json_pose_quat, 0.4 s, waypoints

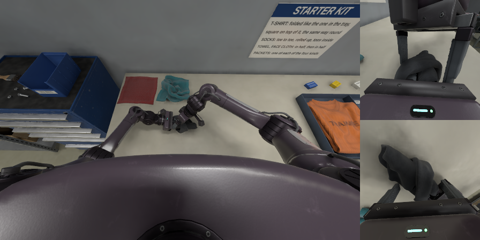R 439 -2 56, -1 37 -93, -72 64 26, 110. L 437 -19 40, 0 -94 -34, -100 1 -3, 14. Base. Head 0 63. Camera 119 0 714, 45 0 -89, 0 -100 0
{"right": {"position": [0.439, -0.002, 0.056], "rotation": [0.069, -0.384, 0.904, 0.175], "gripper": 0.110}, "left": {"position": [0.437, -0.019, 0.040], "rotation": [0.401, 0.569, -0.586, 0.414], "gripper": 0.014}, "base": [0.000, 0.000, 0.000], "head": [-0.001, 1.100]}

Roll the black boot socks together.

{"right": {"position": [0.442, -0.002, 0.057], "rotation": [0.070, -0.385, 0.903, 0.175]}, "left": {"position": [0.435, -0.020, 0.040], "rotation": [0.401, 0.571, -0.584, 0.414]}, "head": [0.001, 1.099]}
